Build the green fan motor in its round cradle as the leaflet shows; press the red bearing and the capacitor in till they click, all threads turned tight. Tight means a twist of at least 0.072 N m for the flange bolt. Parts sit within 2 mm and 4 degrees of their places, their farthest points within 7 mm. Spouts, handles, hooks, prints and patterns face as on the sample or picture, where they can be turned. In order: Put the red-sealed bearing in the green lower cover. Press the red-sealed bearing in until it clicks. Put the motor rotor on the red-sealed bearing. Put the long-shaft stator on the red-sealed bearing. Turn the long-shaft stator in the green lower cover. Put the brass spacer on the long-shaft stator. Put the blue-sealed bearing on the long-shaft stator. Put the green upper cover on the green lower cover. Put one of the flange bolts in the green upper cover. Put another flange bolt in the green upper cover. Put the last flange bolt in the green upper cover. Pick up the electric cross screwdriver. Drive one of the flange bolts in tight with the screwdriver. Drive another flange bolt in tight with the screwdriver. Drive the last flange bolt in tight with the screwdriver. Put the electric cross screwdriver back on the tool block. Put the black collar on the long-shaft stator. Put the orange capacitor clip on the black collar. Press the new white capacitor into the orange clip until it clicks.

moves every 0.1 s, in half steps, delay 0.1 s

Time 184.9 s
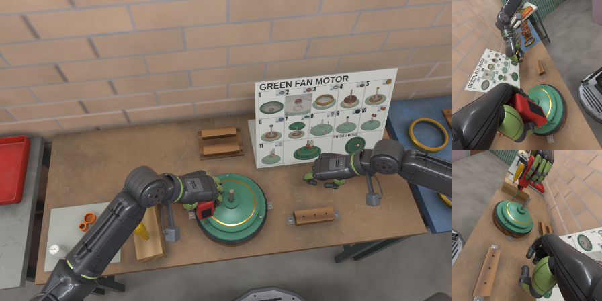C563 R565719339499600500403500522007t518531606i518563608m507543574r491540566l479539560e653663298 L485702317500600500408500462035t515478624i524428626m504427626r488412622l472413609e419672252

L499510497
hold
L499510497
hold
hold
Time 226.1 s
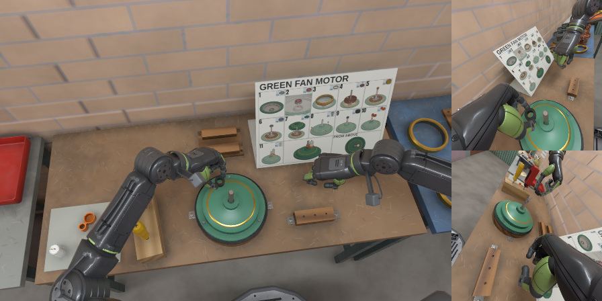C563 R564719339499600500403500522007t518531606i518563608m507543574r491540566l479539560e653662298 L493705336535591479446501416012t516473624i515436625m507455563r490457556l478458550e427679263

L524504481504500497500
L531506476504500497500t500490498
L532508474502500496500
L524510481
L513512489501500498500
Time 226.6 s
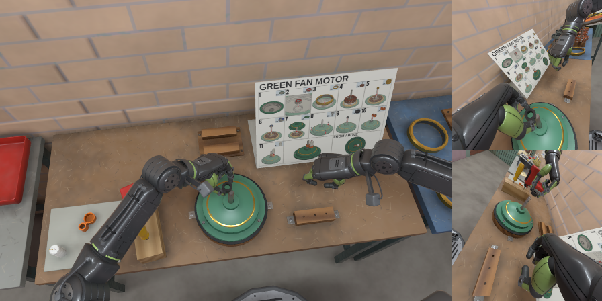C563 R564719339499600500403500522007t518531606i518563608m507543574r491540566l479539560e653662298 L499707332537591481446504416013t516473624i515436625m507455563r490457556l478458550e427681261

L506514497
L501514498
L501512498
L501510498
L501508498
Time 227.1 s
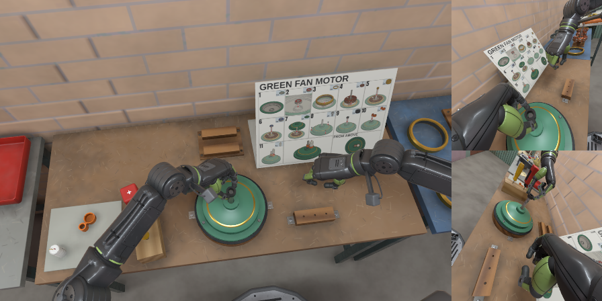C563 R564719339499600500403500522007t518531606i518563608m507543574r491540566l479539560e653662298 L501710331538591481447505416013t516474624i515437625m507455563r490457556l478458550e427683260

hold
hold
hold
L502520496t500482495i503517494m500500501l501500501
L502540496t502473491i505526490
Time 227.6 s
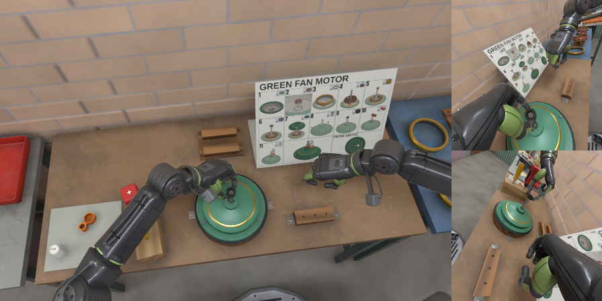C563 R564719339499600500403500522007t518531606i518563608m507543574r491540566l479539560e653662298 L501711331538591481447505416013t516474624i515437625m507455563r490457556l478458550e427683260

L503556499t502472490i505526489
L503560499i505526489
L502552496t501471490
L504542497500500500500t501472490
L503532499
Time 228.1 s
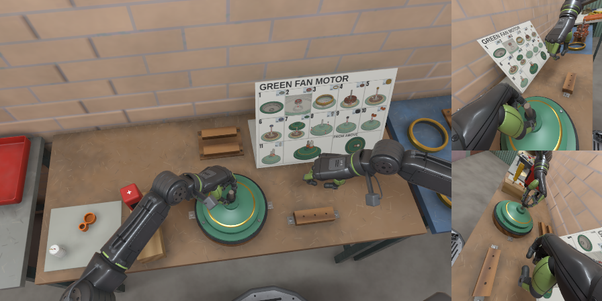C563 R564719339500600500403500522007t518531606i518563608m507543574r491540566l479539560e653662298 L501723331538591481447505416012t516473624i515438625m507455563r490457556l478458551e428688258

L503522499
hold
hold
hold
L501500498t500485496i502513496
L502498496t500499500i500501500e495492502
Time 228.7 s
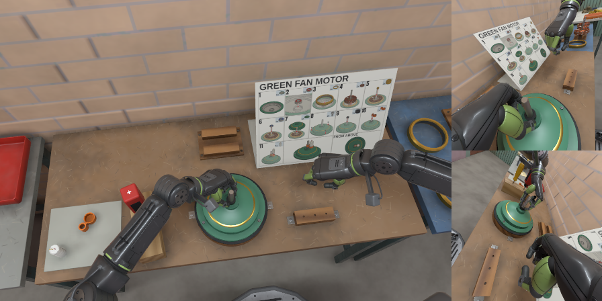C563 R564719339500600500403500522007t518531606i518563608m507543574r491540566l479539560e653662298 L501727331538591481447505416012t516473624i515438625m507455563r490457556l478458551e429689257

Lt500502500i500498500e496494503
L501496498t500504500i500496500
L502486496
L502472496
L500472496t500499500i500498500m500501503r500501502l500501501
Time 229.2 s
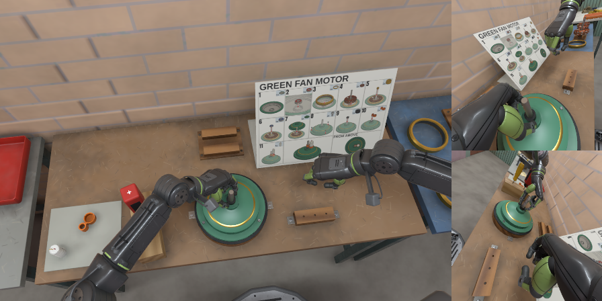C563 R565719339499600500403500522007t518531606i518563608m507543574r491540566l479539560e653663298 L501726331538591481447504416018t515477624i515434625m507455563r490457556l478458551e428688257

L500480496i500498500m500501507r500502506l500500503
L501488498m500502507r500501504l500501504
Li500499500r501503504l501503504
Lm500501503r501502504l501502505
Lm500500502r500501504
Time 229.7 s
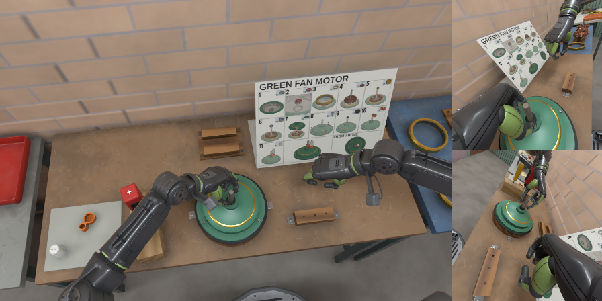C563 R565719339499600500403500522007t518531606i518563608m507543574r491540566l479539560e653663298 L501722330538591481447504416017t515476624i515431625m507457570r490459561l478460555e428687258

Lt500495500i500504500m500499503r500499503l500500503
hold
Li500504500
Lt499500500i500501500
Lt500489497i501512497m500500499r500500499l500500499
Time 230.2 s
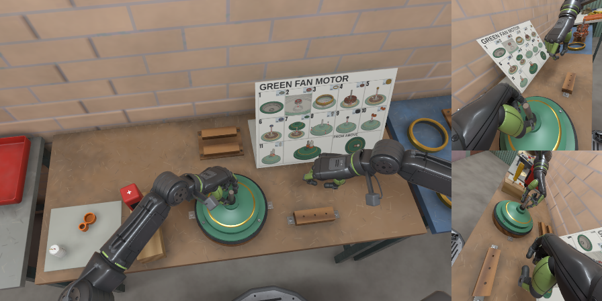C563 R565719339499600500403500522007t518531606i518563608m507543574r491540566l479539560e653663298 L501722330538591481447504416011t516472624i515435625m507457574r490460566l479461559e428687258

Lt500498500i500502500m499500501r499500500l501500500
Lt501487496i502512496m500500499r500500499l500500499
Lt503477491i504520491m500500497r500500497l501500497
Lt502479492i503518492
L501496498t502481493i502517493m500500497r500500497
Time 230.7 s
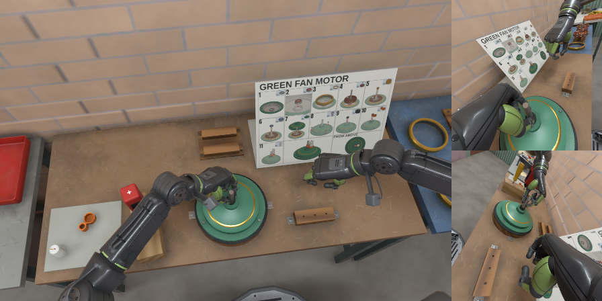C563 R564719339500600500403500522007t518531606i518563608m507543574r491540566l479539560e653663298 L501722330538591481447504416002t516466623i518442624m507457572r490460563l479461557e428687258

Lm500500497r500500497l501500498
Lt502486495i502513495m500500497l500500498
Lt501494499i500504499m500500497r500500497l500500498
L500502500t501497500i500501500m500500497r500500497l500500498
L500510500t501498500i500501500m500500497r500499498l500499498
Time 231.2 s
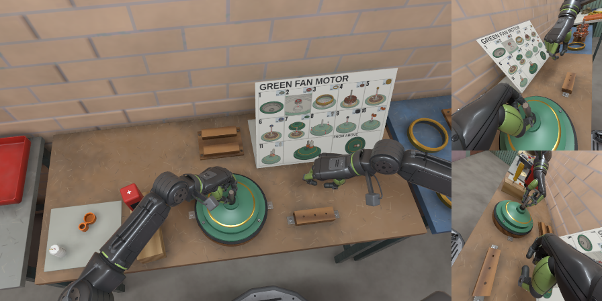C563 R564719339499600500403500522007t518531606i518563608m507543574r491540566l479539560e653663298 L501722330538591481447505416003t515467623i516442624m507457567r490460559l479461554e428687258

L501514498t500498499i500499500m500499498l500499499
L501516498t500498499m500499500r499498500l500498500
L501516498t499499499m500500501r499499501l500499501
L501514498t500497499i500502499m500500502
L502514496t500492498i501506498m500500501
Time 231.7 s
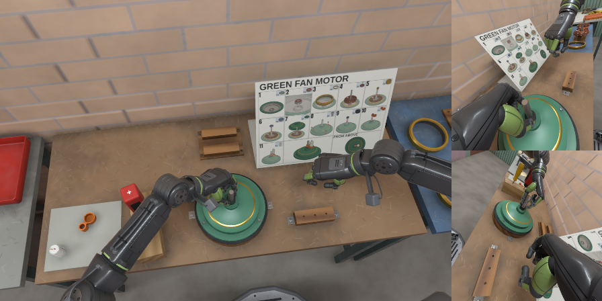C563 R564719339500600500403500522007t518531606i518563608m507543574r491540566l479539560e653663298 L501725331538591481447505416005t517468623i516441624m507456566r490458559l478459553e428688257

L502518496t500485496i502513496m500500499r500500499
Lt500477492i503520492r500499498l500500499
L502518496t500476491i503521491m500499498l500499498
Lt500479492i504519492m500499498r500499498
Lt500482494i503516494
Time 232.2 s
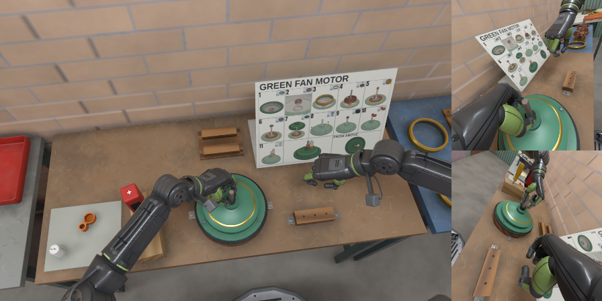C563 R564719338499600500403500522007t518531606i518563608m507543574r491540566l479539560e653663298 L501726331538591481447505416004t519467623i517441624m507455565r490458557l478458552e428688257

L505516496t498484495i500514494l500500499
L505506496t497491497i499509496m500501502r500500501l501501501
L500500496t496502500i498496500m499501507r500503504l501503503
L499498497t497511501i498488501m499501509r500502505l501502507
Lt497513501i498487501m500500508r500501508
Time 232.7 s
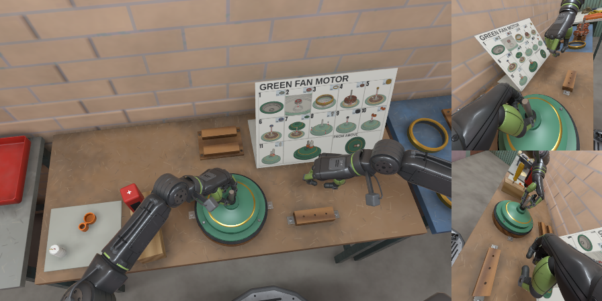C563 R565719339499600500403500522007t518531606i518563608m507543574r491540566l479539560e653663298 L501726331538590481447504416004t518467623i517440624m506456568r490459559l479460554e428688258

Lt496513501l500500504
L499496497t498506501m500500502r500500504
L489486503t500501500l500500501
L477474513500498500500t501498500
L467468519500492500500
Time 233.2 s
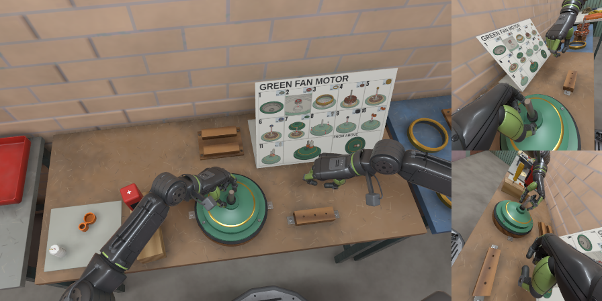C563 R565719339499600500403500522007t518531606i518563608m507543574r491540566l479539560e653663298 L499724332538591481447505415023t515480624i515428625m506456574r490460566l478461559e428688257

L459462522502486501500t500499500
L447454529501476503500
L437450535501466503500
L432450535501464503500
L428452534502462505500
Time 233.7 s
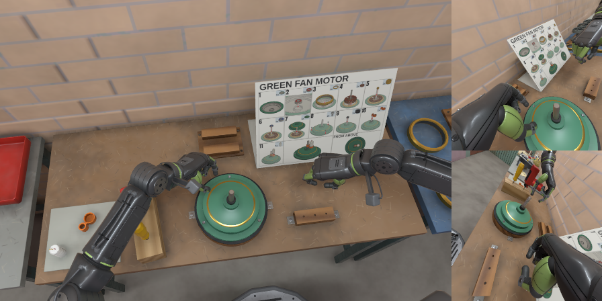C563 R564719339499600500403500522007t518531606i518563608m507543574r491540566l479539560e653663298 L485713340540591490466504406022t515479624i515428625m506456574r490460566l478461559e425682256

L425458535502462505500
L423460534503464504500
L419466530500464504500
L416472522500462504500
L412476517500462504500e487476486
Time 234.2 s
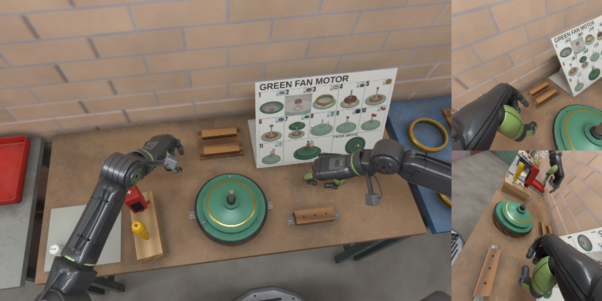C563 R564719339500600500403500522007t518531606i518563608m507543574r491540566l479539560e653663298 L464703350537593503499504400022t515479624i515428625m506456574r490460566l478461559e421675254

L410482512500464504500
L410492503500464504500
L411502494500462504500
L411510485500462504500
L413516477498462504500
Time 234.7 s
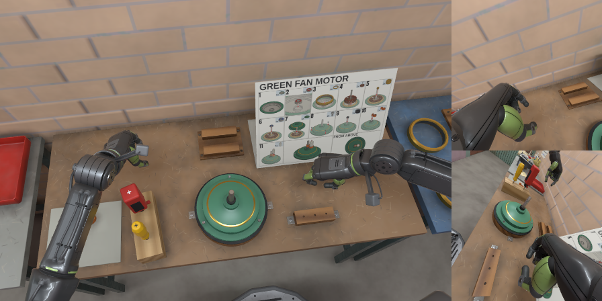C563 R564719339500600500403500522007t518531606i518563608m507543574r491540566l479539560e653663298 L439701351530594515534504406022t515479624i515428625m506456574r490460566l478461559e417671248

L420524467498464504500
L424528460498464504500
L429534454498464504500
L434538450498462504500
L440542446498462504500
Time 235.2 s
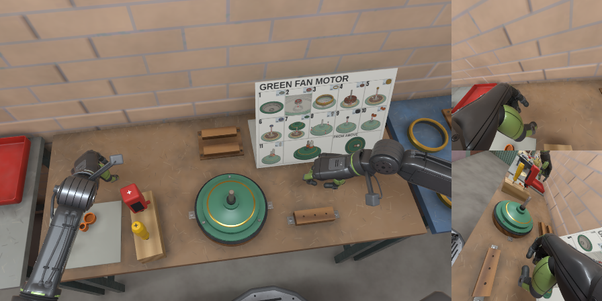C563 R564719339500600500403500522007t518531606i518563608m507543574r491540566l479539560e653663298 L417709342521595522563504423022t515479624i515428625m506456574r490460566l478461559e414667237

L444544443498464504500
L450548440496464503500
L453550439496462503500
L457552439497462501500
L460552438497464501500
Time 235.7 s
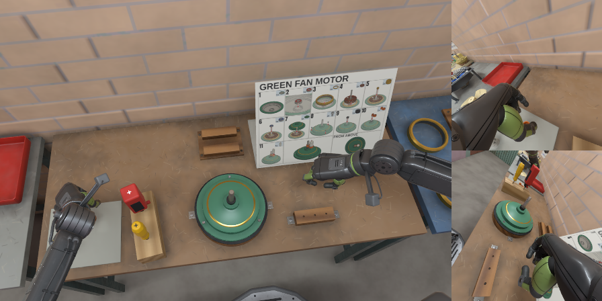C563 R564719339500600500403500522007t518531606i518563608m507543574r491540566l479539560e653663298 L402723326511596525586504449022t515479624i515428625m506456574r490460566l478461559e412663227

L467552442496466503500
L476548451496470503500
L486538470499480502500
L493530483500488500500
L499522493500494500500
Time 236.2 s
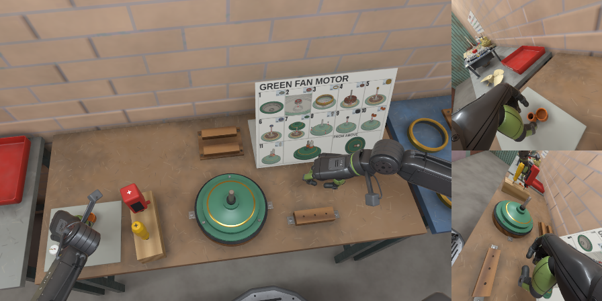C563 R564719339500600500403500522007t518531606i518563608m507543574r491540566l479539560e653663298 L394736314503597525596504472022t515479624i515428625m506456574r490460566l478461559e412662224

L502514496
hold
L503498499
hold
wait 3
L492508498
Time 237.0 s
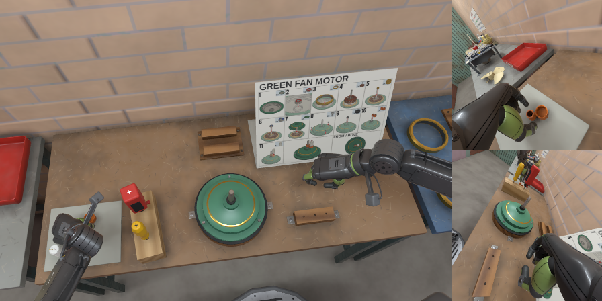C563 R564719339500600500403500522007t518531606i518563608m507543574r491540566l479539560e653663298 L394739314503597525596504474022t515479624i515428625m506456574r490460566l478461559e413664224

L481520497500498500500
L484524496
L492520498e502506510
L496516498
L501514498
